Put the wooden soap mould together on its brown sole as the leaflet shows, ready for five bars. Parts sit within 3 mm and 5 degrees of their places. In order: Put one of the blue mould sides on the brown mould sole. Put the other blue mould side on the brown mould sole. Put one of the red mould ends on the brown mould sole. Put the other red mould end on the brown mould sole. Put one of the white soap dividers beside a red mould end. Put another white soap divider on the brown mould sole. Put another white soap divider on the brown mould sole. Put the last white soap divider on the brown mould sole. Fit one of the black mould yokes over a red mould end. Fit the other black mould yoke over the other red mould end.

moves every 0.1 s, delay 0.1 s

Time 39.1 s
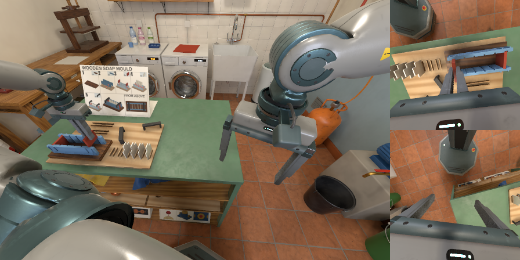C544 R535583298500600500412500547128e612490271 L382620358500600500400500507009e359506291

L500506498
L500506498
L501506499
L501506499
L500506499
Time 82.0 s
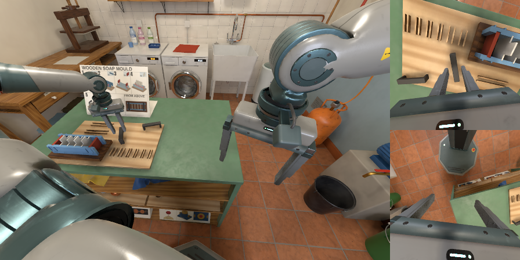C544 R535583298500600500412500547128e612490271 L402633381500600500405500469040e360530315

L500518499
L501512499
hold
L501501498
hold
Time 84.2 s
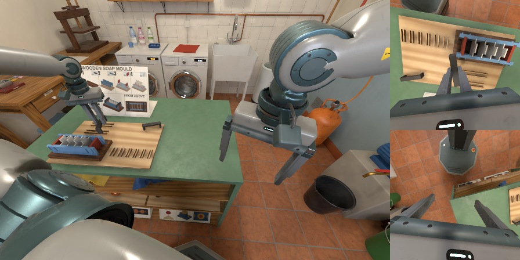C544 R535583298500600500412500547128e611490271 L385614376500600501402500479019e359513301

L427496476499513501500
L427498476499513501500
L427500476500513501500
L433504477500511501500
L443509480500509501500
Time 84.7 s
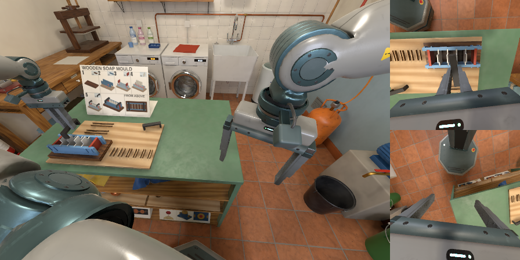C544 R535583298500600500412500547128e612490271 L355613367500600500400500497019e356511288

L458513485500507501500
L475515491
L488513495
L496508498500501501500
hold
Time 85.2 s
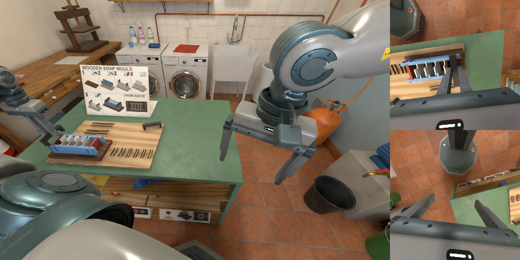C544 R535583298500600500412500547128e612490271 L338619361500600500400500506019e353515285

hold
hold
hold
L501500499
L501502499
L501504499
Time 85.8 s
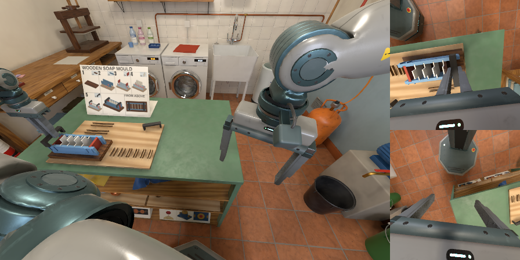C544 R535583298500600500412500547128e612490271 L338620362500600500400500507019e353516285

L501505499
L500505498
L500505498
L500505498
L501505499
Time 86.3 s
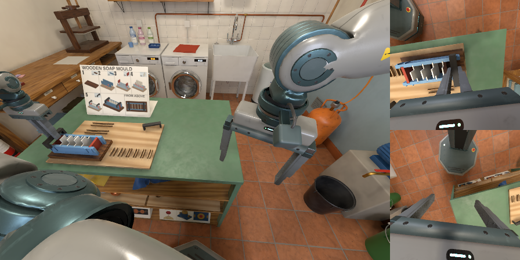C544 R535583298500600500412500547128e612490271 L338623361500600500400500507019e353517286

L501505499
L501505499
L500505499
L500505499
L500505499
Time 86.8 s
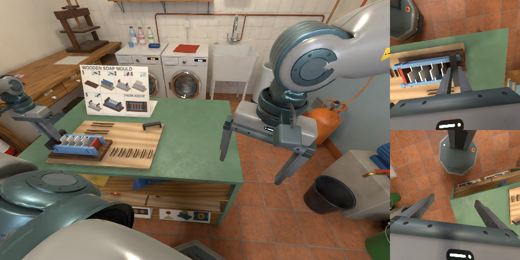C544 R535583298500600500412500547128e612490271 L338626362500600500400500507019e353518287

L500505498
hold
L501501498
L501499499
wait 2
L500499499500500500521
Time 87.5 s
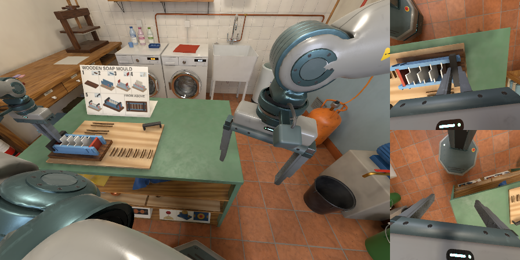C544 R535583298500600500412500547128e612490271 L338628362500600500400500507019e352519288

hold
hold
hold
L501497498
L501488498
L502476499
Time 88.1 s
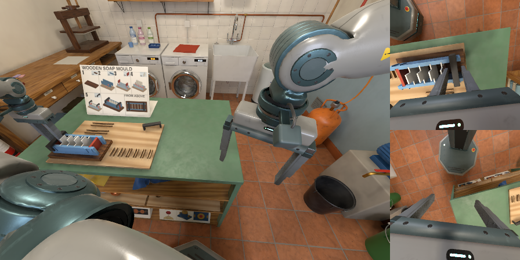C544 R535583298500600500412500547128e612490271 L338628362500600500400500507040e352519288

L509459502500503500500e505483494
L520450506500507500500
L538454512500514500500
L555467519500520500500
L566484523500524500500
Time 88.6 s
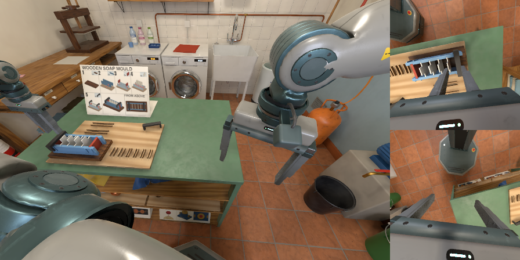C544 R535583298500600500412500547128e612490271 L343613364499600500401499513040e354513285

L571495525500525499500
L573501526500526499500
L574503526500526499500
L574503525500526500500
L574504525501526499500
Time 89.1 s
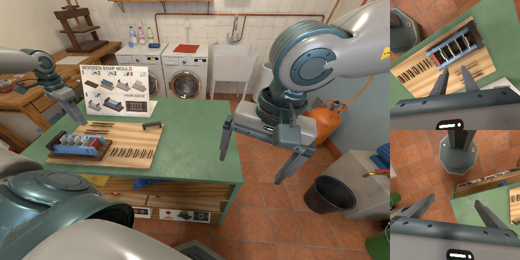C544 R535583298500600500412500547128e612490271 L372610374499600500412499547040e356516295

L574504526501526499500
L572504526501526499500
L563503522500523500500
L552503518500519500500
L544502515500516499500e522598539
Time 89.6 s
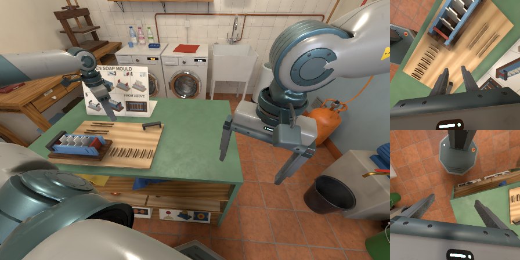C544 R535583298500600500412500547128e611490271 L402612386499600500436499576040e358538313

L546503515500516499500e535590543
L555503519501519500500e548578548
L565509522501522501500e555560551
L568519523500523501500e551536545
L559530520500520501500e538513534
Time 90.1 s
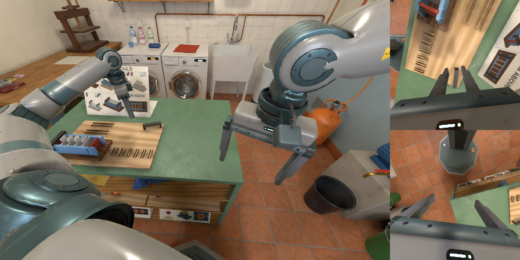C544 R535583298500600500412500547128e612490271 L423614393500600500458500591040e372573331

L540538513500514500500e522505519
L522540507501508500500
L508534502501504499500
L503524499
hold
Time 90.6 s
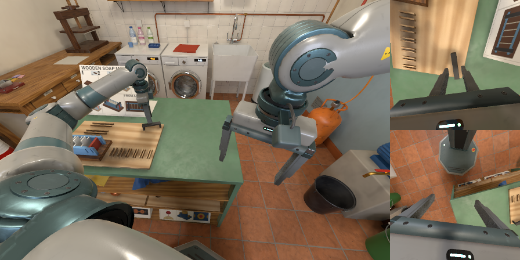C544 R535583298500600500412500547128e611490271 L439628399499600500476500597040e382578339

hold
L500500499
hold
hold
hold
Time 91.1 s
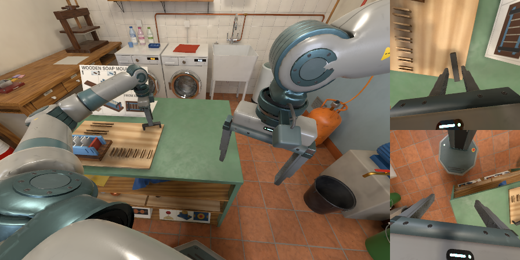C544 R535583298500600500412500547128e611490271 L439632399500600500477500597040e381579338

hold
L500506499
L500514499
L500519499
L501519499
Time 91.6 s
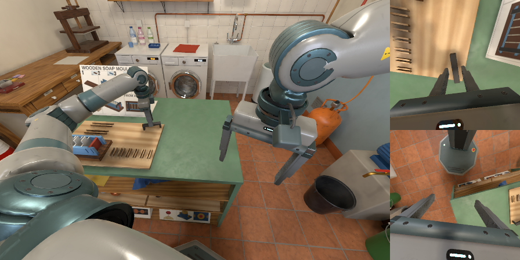C544 R535583298500600500412500547128e611490271 L439635399500600500477500597040e381580338

L501512499
hold
hold
hold
hold
L500499499500500500460
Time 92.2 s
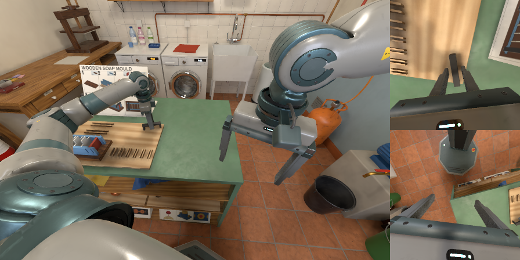C544 R535583298500600500412500547128e611490271 L439639399500600500477500597040e381581337

hold
hold
hold
L498495497501499500500
L495488495501497500500
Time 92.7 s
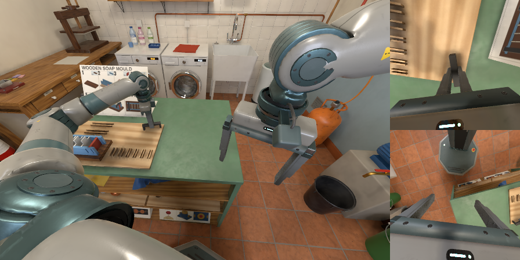C544 R535583298500600500412500547128e611490271 L439639400500600500477500597019e381581338

L486481489501491500500
L474477479500483500500
L461475470500475500500
L450476462500468500500
L443477457499464500500
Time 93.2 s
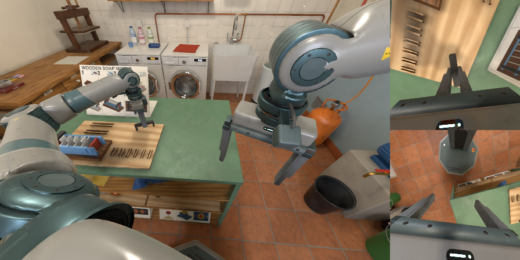C544 R535583298500600500412500547128e611490270 L429632393500600501457499590019e373574332

L440478455499462500500
L440478454499461499500
L440478455500461499500e477404444
L440478455500461499500e486413443
L439480455500461500500
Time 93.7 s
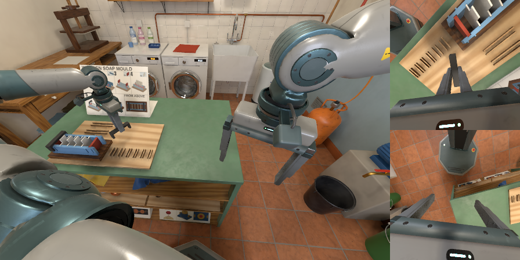C544 R535583298500600500412500547128e612490271 L405624375500600501416499555019e356539310

L443483457499464500500
L450487463499469500500
L462494472500476500500
L475500481500484500500
L486503488500490500500
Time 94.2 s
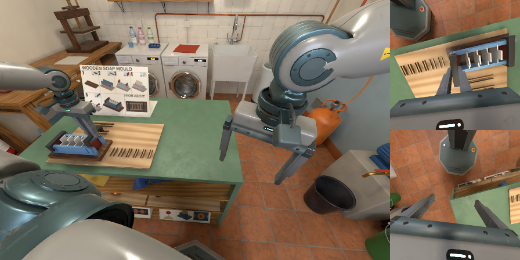C544 R535583298500600500412500547128e612490271 L384619360500600501401500512019e355515290

hold
L498500497
L499499498500500501500
L500499498
hold
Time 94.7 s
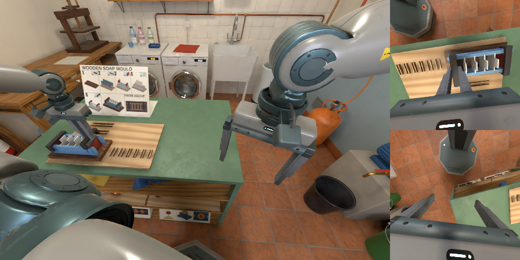C544 R535583298500600500412500547128e612490271 L382620358500600501400500506019e355513287

hold
hold
L501501499
L501502499
L500504499
L500505499
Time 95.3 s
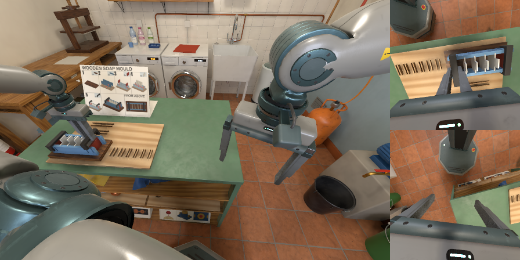C544 R535583298500600500412500547128e612490271 L382621358499600500400499507019e355513288

L500505499
L500505499
L501505499
L501505499
L501505498
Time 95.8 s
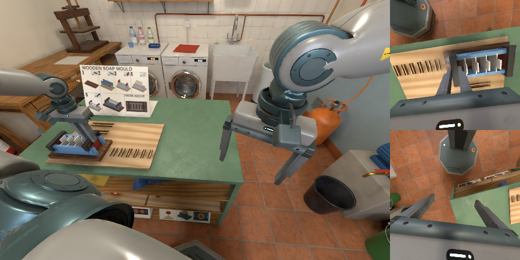C544 R535583298500600500412500547128e612490271 L382624358499600500400499507019e354514289

L500505498
L500505498
L500505499
L500505499
L500505499
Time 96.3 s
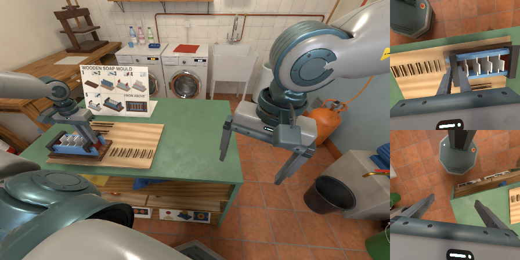C544 R535583298500600500412500547128e612490271 L382626358499600500400499507019e354515290

hold
L501501499
hold
hold
L501500499500500499515
hold
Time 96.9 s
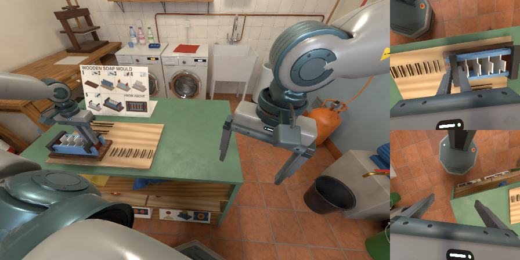C544 R535583298500600500412500547128e612490271 L381628359499600500400499507019e354516291

hold
hold
L500494498
L500487498
L500475498
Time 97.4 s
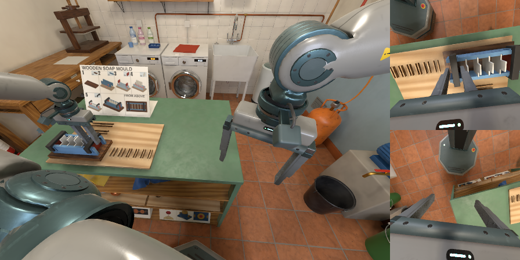C544 R535583298500600500412500547128e612490271 L382627358500600500400500507034e354516291

L500463499
L501451498
L501443499
L501445498
L500454498
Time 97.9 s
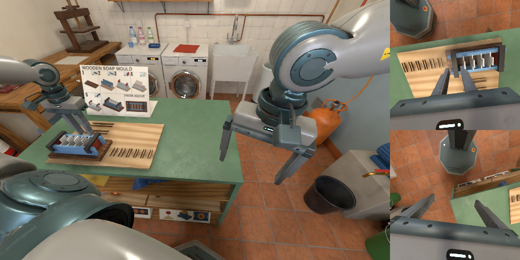C544 R535583298500600500412500547128e612490271 L382610358500600500400500507034e355510285

L500469498500500500500
hold
L501493499
hold
hold
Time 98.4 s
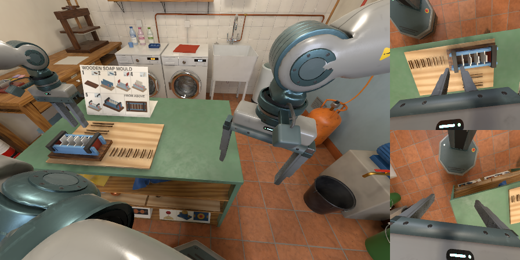C544 R535583298500600500412500547128e612490271 L382600358500600500400500507034e356506281

hold
hold
hold
hold
L500499499
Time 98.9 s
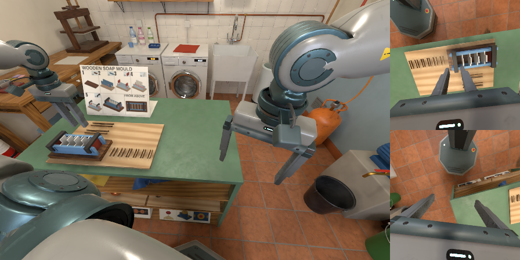C544 R535583298500600500412500547128e612490271 L382600358500600500400500507034e356506281

hold
hold
hold
hold
hold
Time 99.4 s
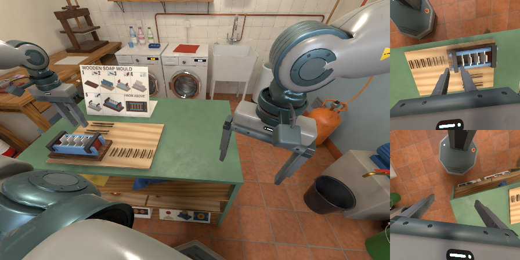C544 R535583298500600500412500547128e612490271 L382600358500600500400500507034e356506281

done
